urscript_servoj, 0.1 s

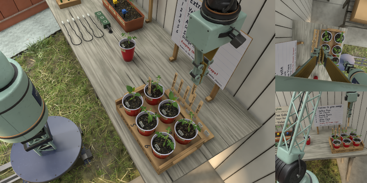R joints 37 34 88 0 57 51, 690 -505 1144, 2 -2 -100, -100 -2 -2, 0. Torso joints 145. Base. Camera 291 -800 1672, 29 52 -80, 87 -48 1
servoj([0.6521, 0.5877, 1.5315, -0.0031, 0.9986, 0.8976])
rq_move(254)
set_torso([0.145])
set_base([0.000, 0.000, 0.0000])

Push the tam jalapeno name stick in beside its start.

servoj([0.6561, 0.5220, 1.6310, 0.0026, 0.9931, 0.8817])
rq_move(255)
set_base([0.000, 0.000, 0.0001])
